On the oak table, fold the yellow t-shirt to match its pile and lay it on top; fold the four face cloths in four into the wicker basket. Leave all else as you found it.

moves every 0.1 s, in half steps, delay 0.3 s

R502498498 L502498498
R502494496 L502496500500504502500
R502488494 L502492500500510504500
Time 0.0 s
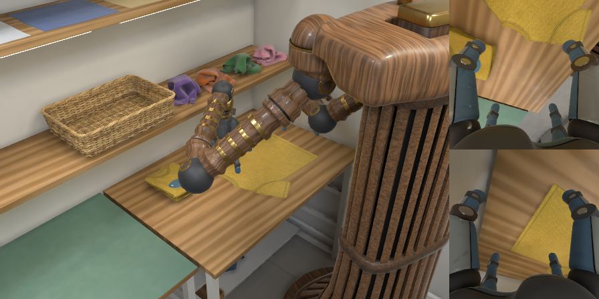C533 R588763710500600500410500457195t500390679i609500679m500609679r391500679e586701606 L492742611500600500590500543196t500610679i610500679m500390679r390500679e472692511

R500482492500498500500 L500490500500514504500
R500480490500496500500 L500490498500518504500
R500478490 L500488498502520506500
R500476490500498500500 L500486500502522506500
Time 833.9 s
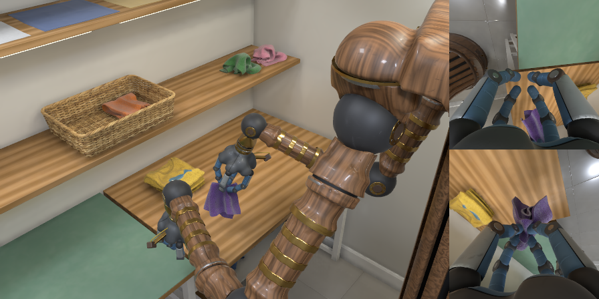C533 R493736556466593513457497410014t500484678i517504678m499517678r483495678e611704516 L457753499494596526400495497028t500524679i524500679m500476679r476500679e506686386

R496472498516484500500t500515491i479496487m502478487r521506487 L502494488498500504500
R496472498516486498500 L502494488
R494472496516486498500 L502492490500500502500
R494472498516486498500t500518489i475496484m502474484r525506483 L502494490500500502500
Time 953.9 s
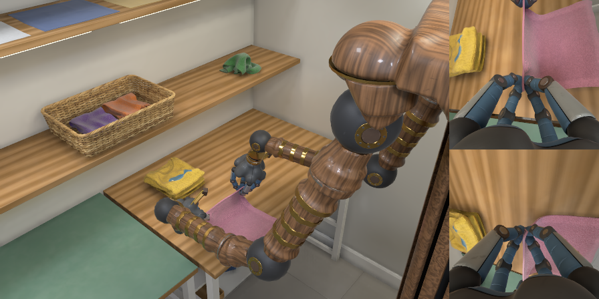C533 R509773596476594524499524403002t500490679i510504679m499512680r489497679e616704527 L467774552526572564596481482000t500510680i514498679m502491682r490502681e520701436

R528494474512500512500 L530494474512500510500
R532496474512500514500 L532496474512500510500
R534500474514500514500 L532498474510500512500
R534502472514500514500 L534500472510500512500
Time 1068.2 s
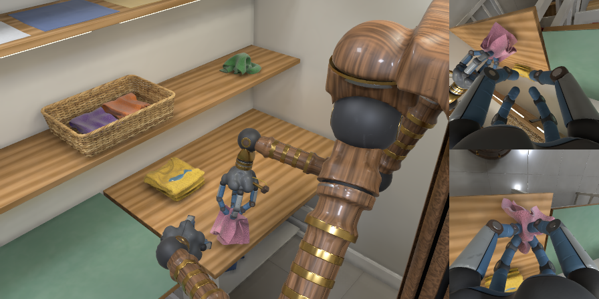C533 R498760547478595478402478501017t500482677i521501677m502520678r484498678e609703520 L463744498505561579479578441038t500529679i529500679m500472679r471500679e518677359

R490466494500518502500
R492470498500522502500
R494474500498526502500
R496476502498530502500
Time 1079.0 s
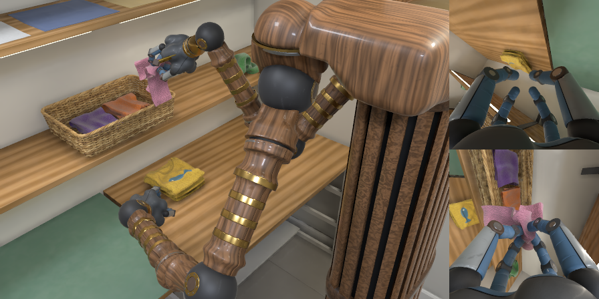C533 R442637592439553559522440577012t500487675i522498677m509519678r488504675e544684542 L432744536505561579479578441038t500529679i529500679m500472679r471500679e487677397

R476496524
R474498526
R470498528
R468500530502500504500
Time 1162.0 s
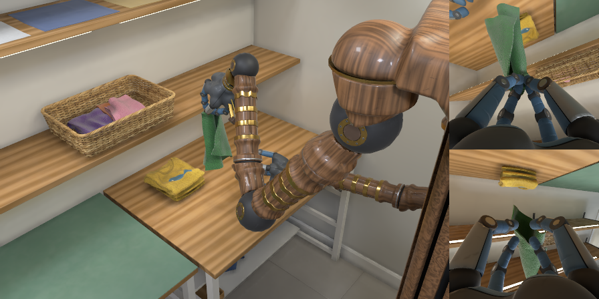C533 R514741585411519541457433439040t500470679i530500679m500530679r471500679e659707495 L481673583460574554450532419001t500510681i512500681m502490681r489503681e515690467

R514484484500504504500 L504494502508482488500
R514484484500504504500 L504494502508482488500
R512484484500504504500 L502496502508484488500
R510482484 L502496502508484488500
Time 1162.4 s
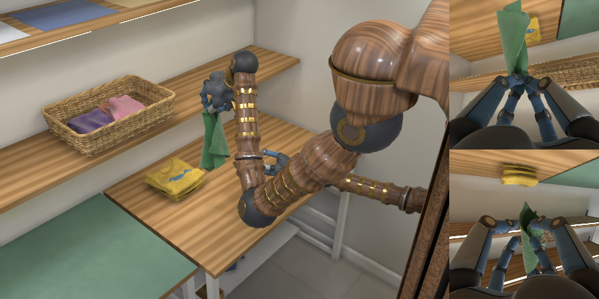C533 R517738582412518544457432441040t500470679i530500679m500530679r471500679e662706491 L482672584461575553466542416001t500510681i512500681m502490681r490502681e516689470

R510482484502502504500 L502494502508484488500
R510484486502504504500 L502496502506486490500
R508486486500504504500 L504496502506488490500
R508484488 L504496502506488490500
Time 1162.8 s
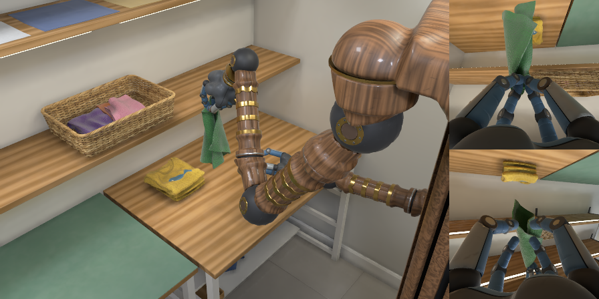C533 R520734579413516546457431442040t500470679i530500679m500530679r471500679e665705487 L482671585461576553481549415001t500510681i512500681m503490681r490502681e517688472

R506484488500502502500 L502496502506488492500
R506486490500504502500 L502496500506488492500
R506490490 L502496500506490492500
R506492492502502502500 L502496500504492494500
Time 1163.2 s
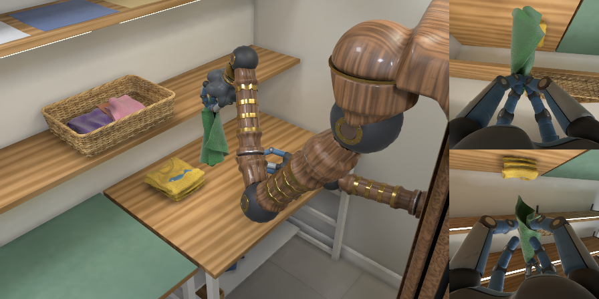C533 R521731576413514548457430443040t500470679i530500679m500530679r471500679e667704483 L483671586462576552493554416001t500510681i512500681m503490681r490502681e518688474

R504492494
R502496496500500502500
hold
hold
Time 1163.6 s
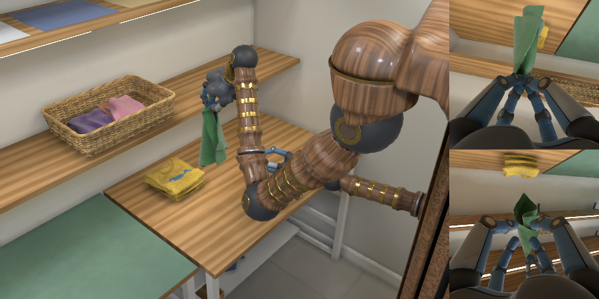C533 R522729574414513550457430443040t500470679i530500679m500530679r471500679e667703480 L483670587462577552502557418001t500510681i512500681m503490681r490502681e519688475

hold
hold
hold
hold
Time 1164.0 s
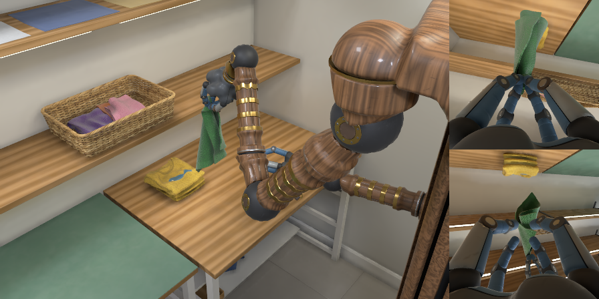C533 R522729574414512550457430443040t500470679i530500679m500530679r471500679e668703481 L483670587462577552502557418001t500510681i512500681m503490681r490502681e519688475

hold
hold
hold
hold
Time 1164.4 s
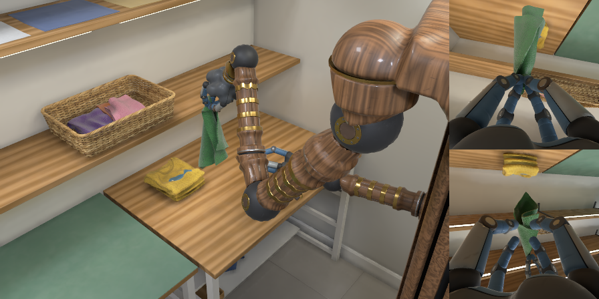C533 R522729574414512550457430443040t500470679i530500679m500530679r471500679e668703481 L483670587462577552502557418001t500510681i512500681m503490681r490502681e519688475

hold
hold
hold
hold
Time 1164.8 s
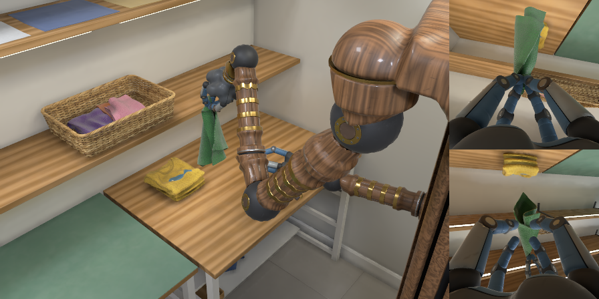C533 R522729574414512550457430443040t500470679i530500679m500530679r471500679e668703481 L483670587462577552502557418001t500510681i512500681m503490681r490502681e519688475

hold
hold
hold
hold
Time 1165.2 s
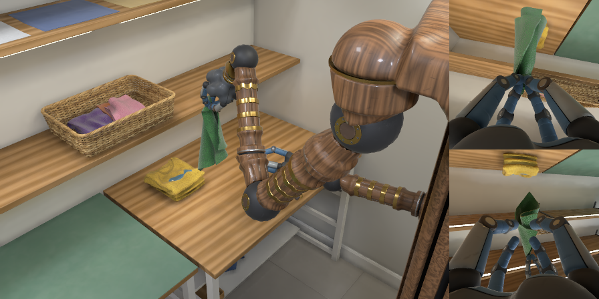C533 R522729574414512550457430443040t500470679i530500679m500530679r471500679e668703481 L483670587462577552502557418001t500510681i512500681m503490681r490502681e519688475

hold
hold
hold
hold
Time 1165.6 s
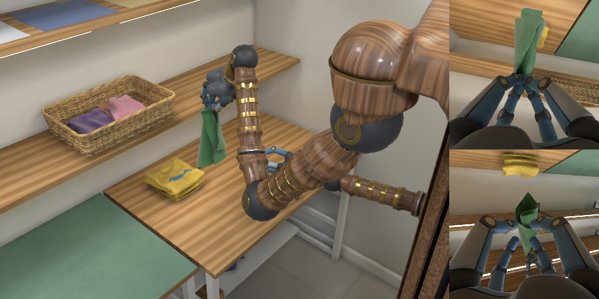C533 R522729574414512550457430443040t500470679i530500679m500530679r471500679e668703481 L483670587462577552502557418001t500510681i512500681m503490681r490502681e519688475

hold
hold
hold
hold
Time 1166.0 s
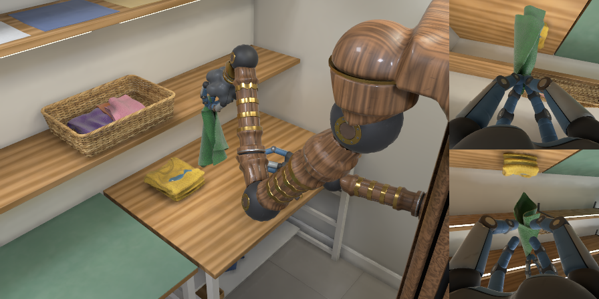C533 R522729574414512550457430443040t500470679i530500679m500530679r471500679e668703481 L483670587462577552502557418001t500510681i512500681m503490681r490502681e519688475

hold
hold
hold
hold
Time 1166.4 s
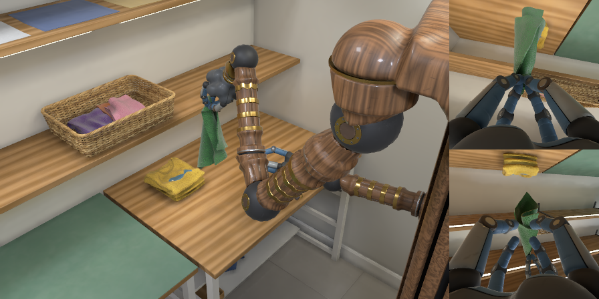C533 R522729574414512550457430443040t500470679i530500679m500530679r471500679e668703481 L483670587462577552502557418001t500510681i512500681m503490681r490502681e519688475

hold
hold
hold
hold
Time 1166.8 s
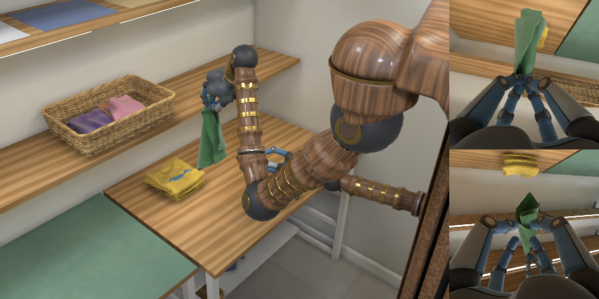C533 R522729574414512550457430443040t500470679i530500679m500530679r471500679e668703481 L483670587462577552502557418001t500510681i512500681m503490681r490502681e519688475

hold
hold
hold
hold
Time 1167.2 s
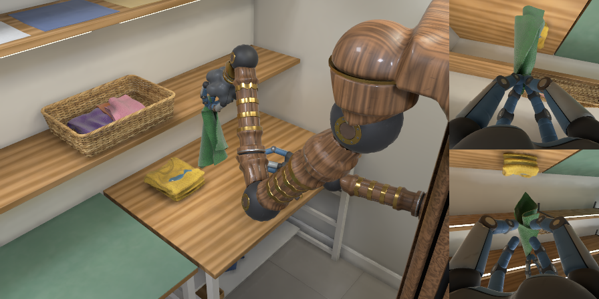C533 R522729574414512550457430443040t500470679i530500679m500530679r471500679e668703481 L483670587462577552502557418001t500510681i512500681m503490681r490502681e519688475

hold
hold
hold
hold
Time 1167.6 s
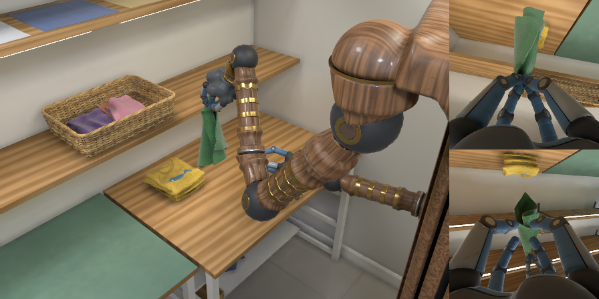C533 R522729574414512550457430443040t500470679i530500679m500530679r471500679e668703481 L483670587462577552502557418001t500510681i512500681m503490681r490502681e519688475

hold
hold
hold
hold
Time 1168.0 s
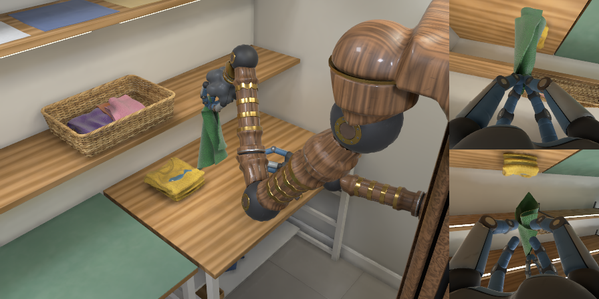C533 R522729574414512550457430443040t500470679i530500679m500530679r471500679e668703481 L483670587462577552502557418001t500510681i512500681m503490681r490502681e519688475

hold
hold
hold
hold
